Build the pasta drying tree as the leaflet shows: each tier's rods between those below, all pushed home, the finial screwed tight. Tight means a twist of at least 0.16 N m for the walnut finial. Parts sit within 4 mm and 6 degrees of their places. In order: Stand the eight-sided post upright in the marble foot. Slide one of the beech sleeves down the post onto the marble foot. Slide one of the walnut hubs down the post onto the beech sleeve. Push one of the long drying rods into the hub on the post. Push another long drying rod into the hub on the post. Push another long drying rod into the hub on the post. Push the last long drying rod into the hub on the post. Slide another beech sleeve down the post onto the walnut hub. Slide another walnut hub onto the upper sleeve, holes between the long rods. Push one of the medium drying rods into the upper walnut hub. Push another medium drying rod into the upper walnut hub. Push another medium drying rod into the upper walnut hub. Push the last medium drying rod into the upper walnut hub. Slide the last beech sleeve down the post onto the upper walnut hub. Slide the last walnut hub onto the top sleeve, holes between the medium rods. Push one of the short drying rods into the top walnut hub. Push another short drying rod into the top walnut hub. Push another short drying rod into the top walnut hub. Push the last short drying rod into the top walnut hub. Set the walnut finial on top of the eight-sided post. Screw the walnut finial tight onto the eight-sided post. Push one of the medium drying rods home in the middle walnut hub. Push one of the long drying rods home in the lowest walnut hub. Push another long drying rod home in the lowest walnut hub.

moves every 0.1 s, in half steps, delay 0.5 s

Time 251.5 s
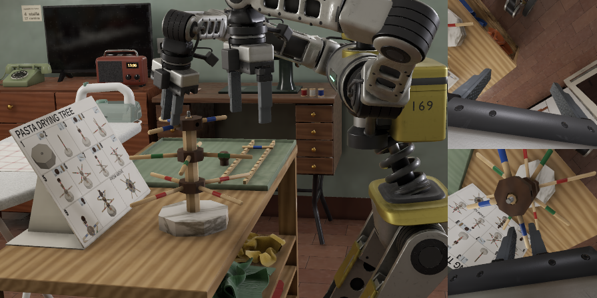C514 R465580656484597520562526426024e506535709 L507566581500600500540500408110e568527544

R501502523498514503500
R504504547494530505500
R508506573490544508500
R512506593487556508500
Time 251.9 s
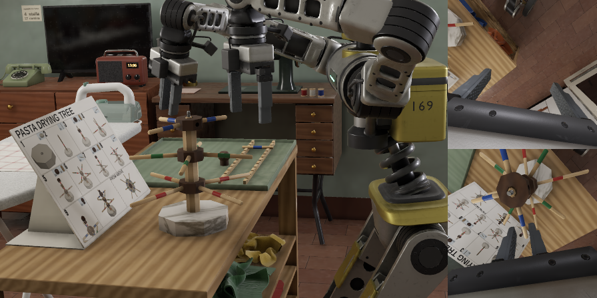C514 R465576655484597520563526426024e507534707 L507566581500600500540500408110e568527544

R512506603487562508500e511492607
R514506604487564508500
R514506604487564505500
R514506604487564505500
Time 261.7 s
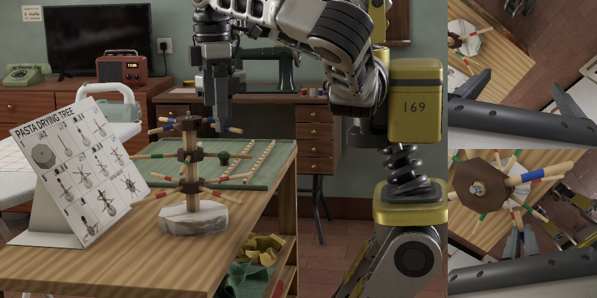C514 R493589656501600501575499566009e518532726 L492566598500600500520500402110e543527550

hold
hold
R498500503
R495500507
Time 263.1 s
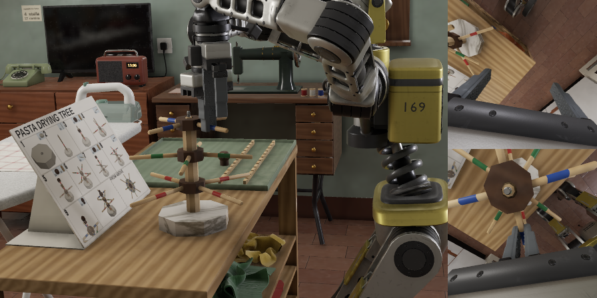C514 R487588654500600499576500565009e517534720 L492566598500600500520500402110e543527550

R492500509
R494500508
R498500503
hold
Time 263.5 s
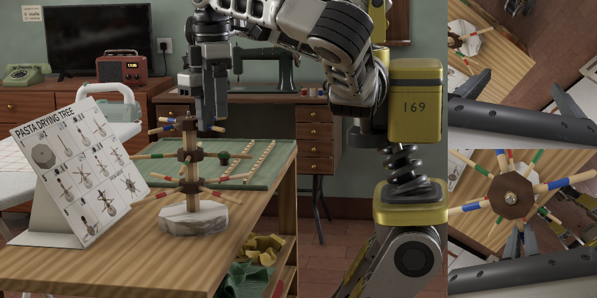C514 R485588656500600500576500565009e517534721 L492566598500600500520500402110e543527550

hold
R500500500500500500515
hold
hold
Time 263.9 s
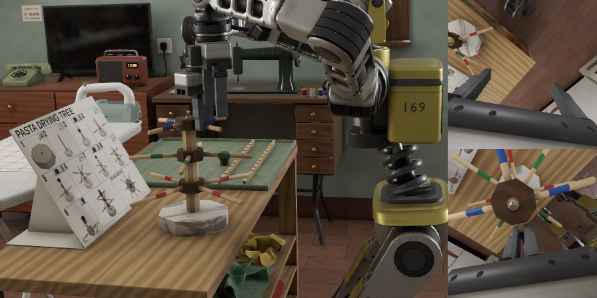C514 R483588658500600500576500565009e517534722 L492566598500600500520500402110e543527550

hold
R502490497
R506470492
R511456488
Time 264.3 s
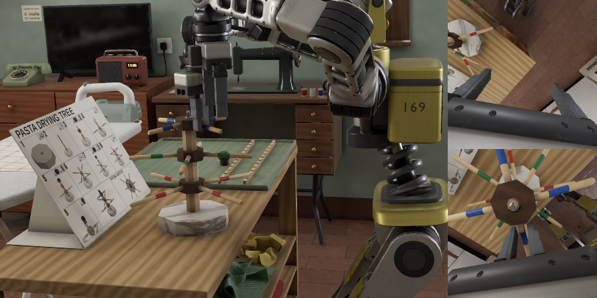C514 R483588658500600500576500565024e517534722 L492566598500600500520500402110e543527550

R511450488
R508460491
R503480495
hold
hold
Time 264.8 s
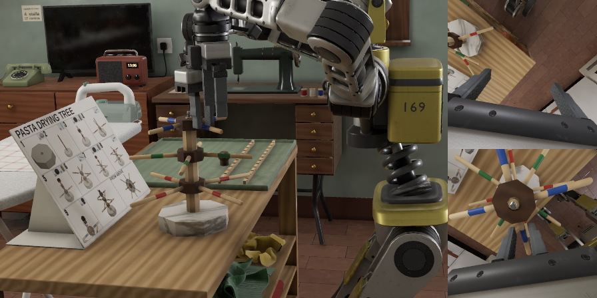C514 R484585657500600500576500565024e517533721 L492566598500600500520500402110e543527550

R502504528500496500500
R503506560500490500500
R504510593500486500500
R506514611500484500500
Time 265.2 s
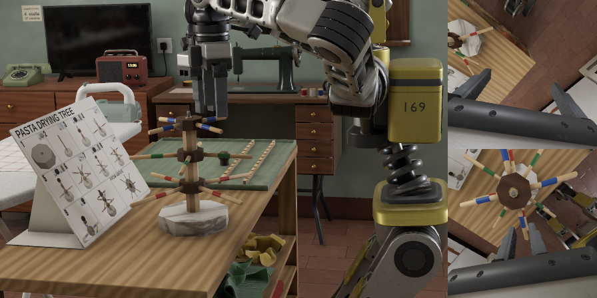C514 R486577655500600500576500565024e519530719 L492566598500600500520500402110e543527550

R507518621500482500500
R506518625501482498500
R508520627501482498500
R506522625500482500531
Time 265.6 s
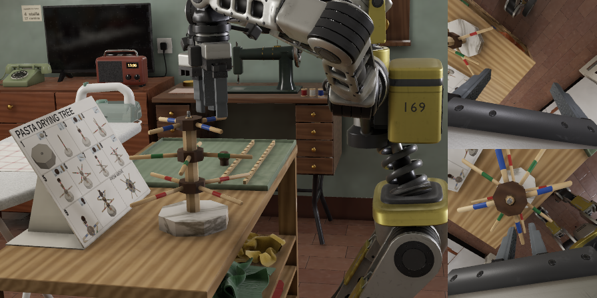C514 R486578664500600500572500569024e520530731 L492566598500600500520500402110e543527550

R507524624500480500500
R507524624501480498500
R507528624501482498500e559528577
R507532624503482499500e562528569
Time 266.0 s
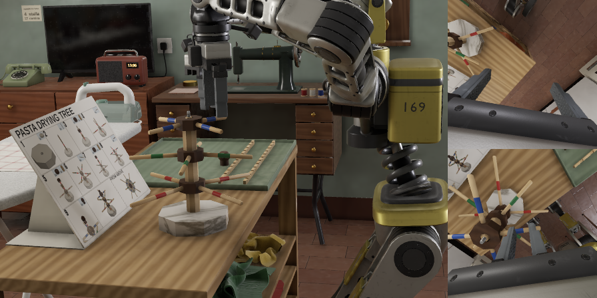C514 R487581686500600500564500577024e523532749 L492566598500600500520500402110e543527550

R507538621502482501500e562532562
R506542618500480500500e562534555
R506548618500480500500
R506554615501482498500
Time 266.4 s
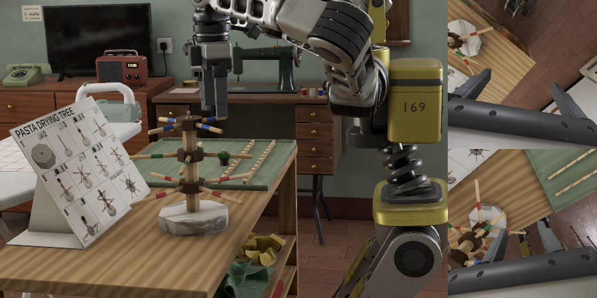C514 R489587717500600499551501586055e537540774 L492566598500600500520500402110e543527550

R506560611503482499500
R505562610502480501500
R506564608500480500500
R506566608500482500500
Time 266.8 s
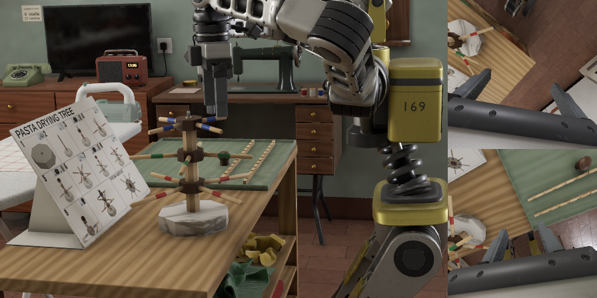C514 R490594739500600499540501592055e547546783 L492566598500600500520500402110e543527550

R505566605502482501500
R505560598502482501500
R505548578502486501500
R503534556502490501500
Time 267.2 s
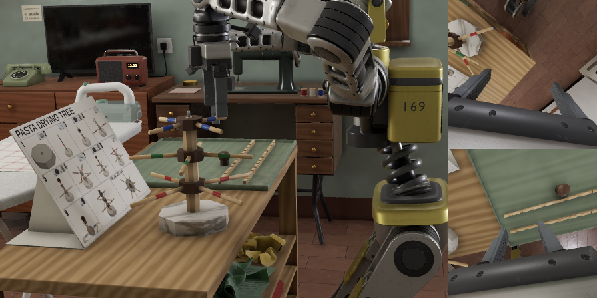C514 R491607764500600500527500596055e558554790 L492566598500600500520500402110e543527550

R502518528e503496499
Re500494500
hold
hold
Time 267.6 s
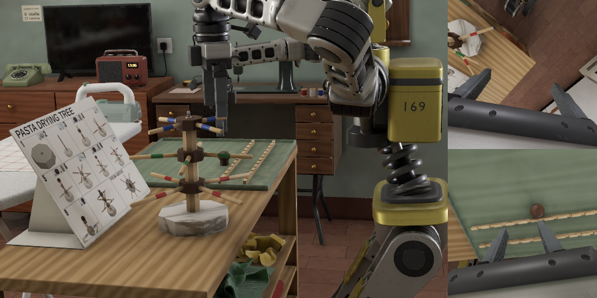C514 R493621786501600500514500599055e564560793 L492566598500600500520500402110e543527550

R500522500
R500546500
R501558498498500499500
R499556497
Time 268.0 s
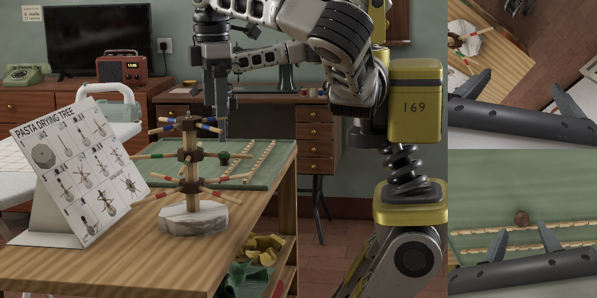C514 R493625794500600500509500600055e565560793 L492566598500600500520500402110e543527550

R499546497
R500532500
R500516500
R500506500
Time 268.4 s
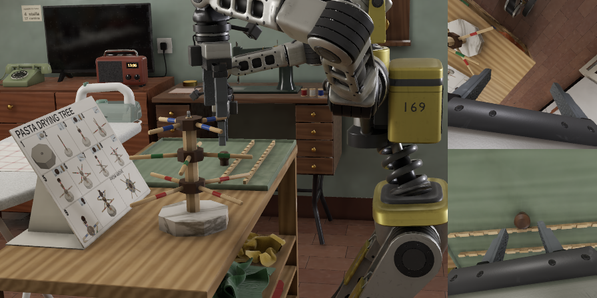C514 R493630793500600500509500600055e564562793 L492566598500600500520500402110e543527550

hold
hold
R500500500500500500460
R500500500500500500460
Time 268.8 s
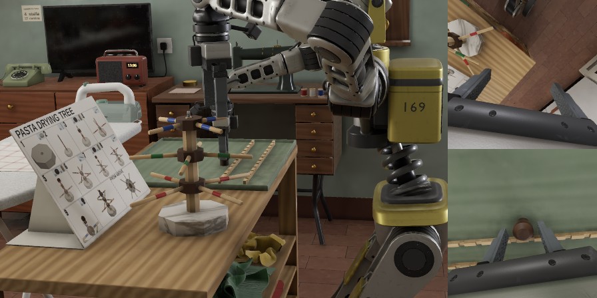C514 R493640793501600500509500600055e563565792 L492566598500600500520500402110e543527550

R500500500500500500462
hold
hold
hold
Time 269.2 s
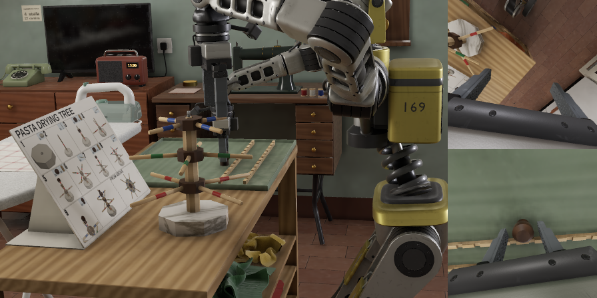C514 R493641793500600500509500600055e562566792 L492566598500600500520500402110e543527550

R498472499
R498446492500496500500
R494432469500488500500
R491432443500478500500
R487436416500468500500
R485442398500462500500e475474490
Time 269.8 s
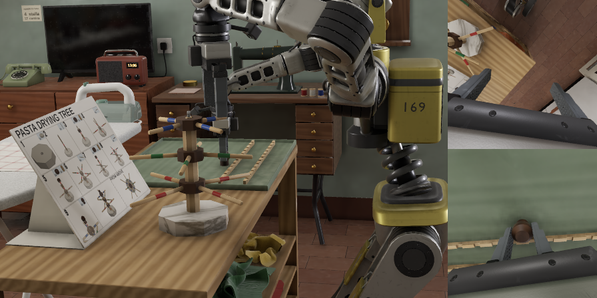C514 R493641793500600500509500600034e562566792 L492566598500600500520500402110e543527550

R483446391500458500500e464472485
R484446389498458499500
R484446389498458499500
R484446389500458500500
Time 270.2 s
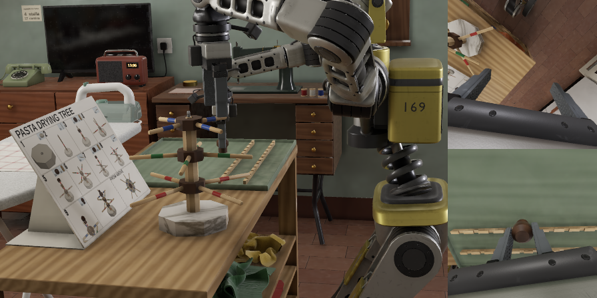C514 R492628787500600500501500600034e563562793 L492566598500600500520500402110e543527550

R484448389500458500500
R482446388498458499500
R484446389498458499500e439466451
R484446389500458500500e441464445
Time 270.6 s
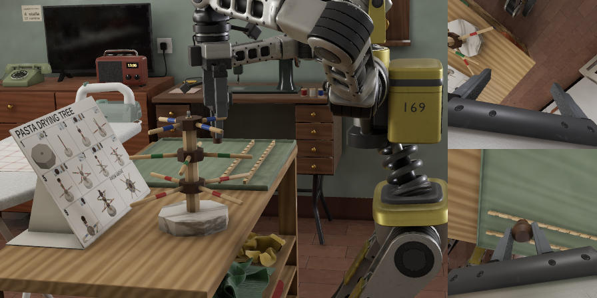C514 R489614761500600500468500595034e554555788 L492566598500600500520500402110e543527550

R484446389499458502500e441468438
R484446389500458500500e444472433
R483446391500458500500e445470424
R484446389498458499500e450470417
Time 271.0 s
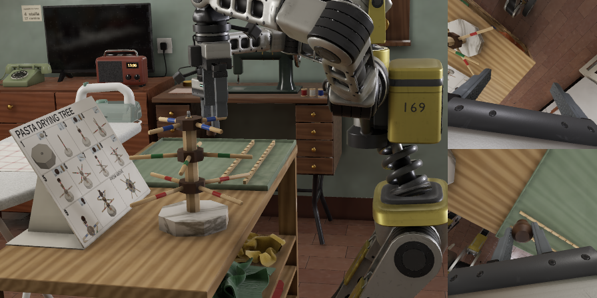C514 R485603737500600500440500580034e541549779 L492566598500600500520500402110e543527550

R484446389499458502500
R483446391499458502500
R483448394500458500500
R486452401500462500500
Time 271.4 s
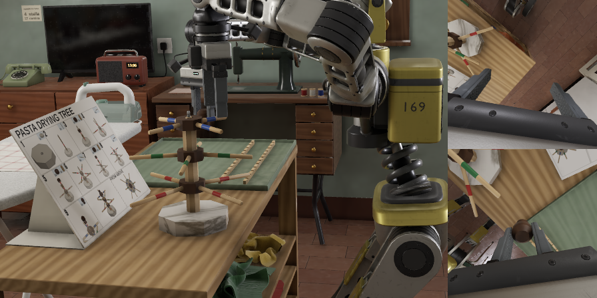C514 R482593717500600500420500560034e531544769 L492566598500600500520500402110e543527550

R488462422499470502500
R491474446499478502500
R495486472
hold
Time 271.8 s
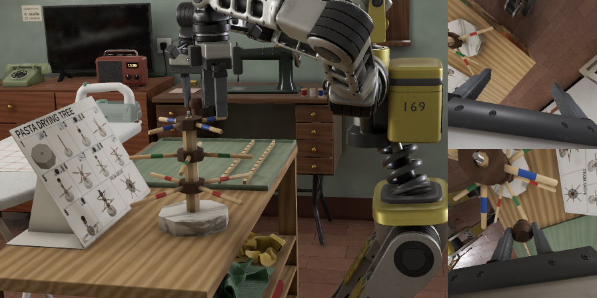C514 R478581693500600500405500532034e521538750 L492566598500600500520500402110e543527550

R500500500
hold
R499500497
R498502482
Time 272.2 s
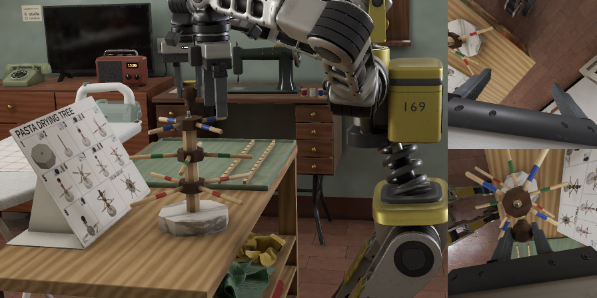C514 R476573676500600500400500510034e518534732 L492566598500600500520500402110e543527550

R498504464
R499508463
R499510473
R499506487
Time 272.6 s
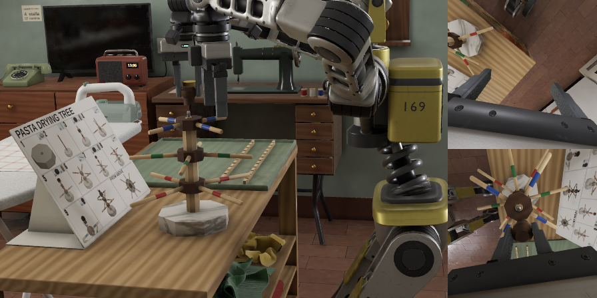C514 R476572675500600500400500509034e518534731 L492566598500600500520500402110e543527550

hold
R500500500500498500500
hold
hold
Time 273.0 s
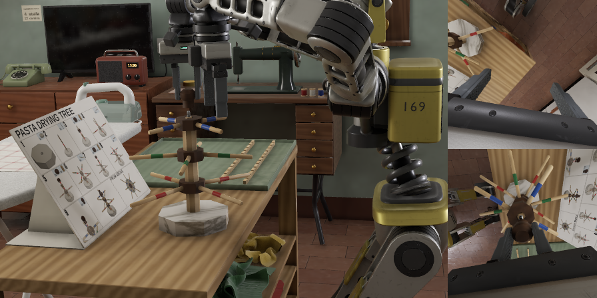C514 R475573669500600500400500509034e517534726 L492566598500600500520500402110e543527550

hold
R500504500
R500510500
R498512499
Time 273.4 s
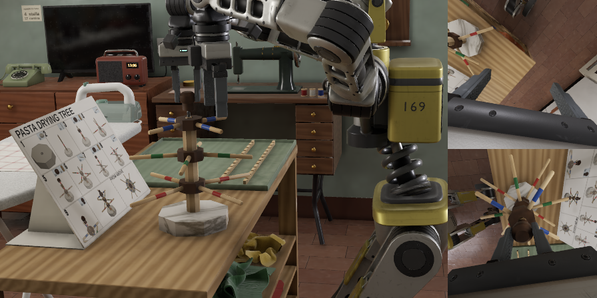C514 R475574667500600500400500508034e517535724 L492566598500600500520500402110e543527550

R498512499
R500510500
hold
hold
hold
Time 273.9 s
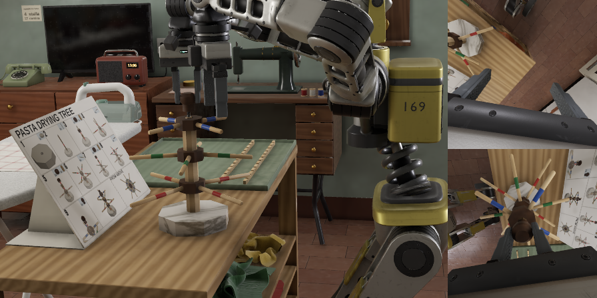C514 R475575667500600500400500508034e516536724 L492566598500600500520500402110e543527550

R500500500500524500500
R500500500500552500500
R500500500500578500500
R500500500500596500500
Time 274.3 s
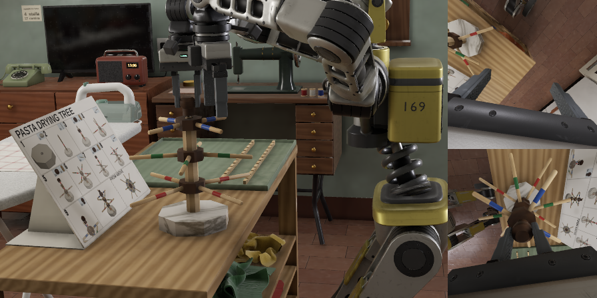C514 R475577667500600500400500508034e516536725 L492566598500600500520500402110e543527550

R500500500502604501500
R500500500502606501500
R500500500500606500500
R499500502502606501500e509482497
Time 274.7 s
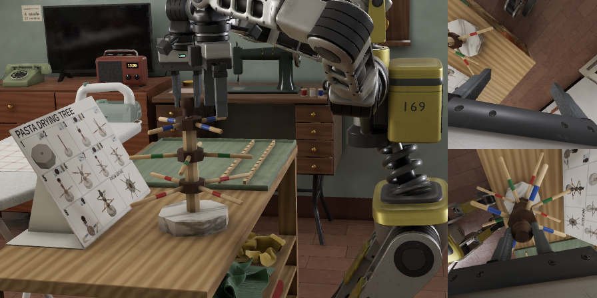C514 R475577667500600500405500533034e516536725 L492566598500600500520500402110e543527550

R500500500502606501500
R500500500502606501500
R500500500500606500500
R499500502500606500500
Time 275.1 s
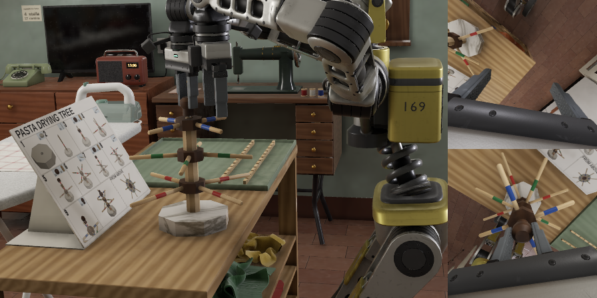C514 R475577667500600500454500589034e517534725 L492566598500600500520500402110e543527550

R500500500500606500500
R500500500500606500500
R500500500500606500500
R500500500500604500500
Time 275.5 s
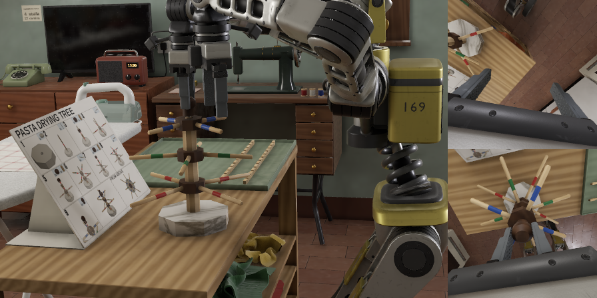C514 R475577667500600500530500595034e519530724 L492566598500600500520500402110e543527550

R500500500500590500500
R500500500500570500500
R500500500500546500500e507488493
R500500500500528500514
